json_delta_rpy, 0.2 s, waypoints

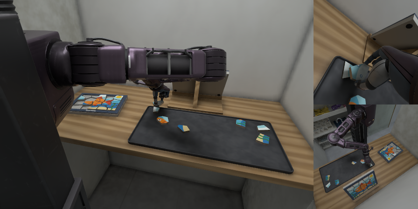R 401 -339 886, 2 -1 -100, 87 -49 2, 29, tips 13 11 104, 13 67 105, 5 37 53, -8 36 47, -18 35 43. Base. Camera -356 -315 1307, 87 -1 -50, -2 -100 0

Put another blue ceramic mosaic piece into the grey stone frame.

{"arm": {"position": {"x": 55.2, "y": 100.4, "z": 0.2}, "rotation": {"roll": 0.3, "pitch": -0.5, "yaw": 30.7}, "grip": 0.17, "thumb": {"thumb_x": 0.9, "thumb_y": 10.9, "thumb_z": -1.2}, "index": {"index_x": 0.9, "index_y": -11.5, "index_z": -1.3}, "middle": {"middle_x": 0.0, "middle_y": 0.0, "middle_z": -0.1}, "ring": {"ring_x": -0.1, "ring_y": -0.6, "ring_z": 0.5}, "little": {"little_x": 0.5, "little_y": -0.9, "little_z": 0.9}}, "base": {"forward": -0.1, "left": 0.0, "turn_left": 0.0}}
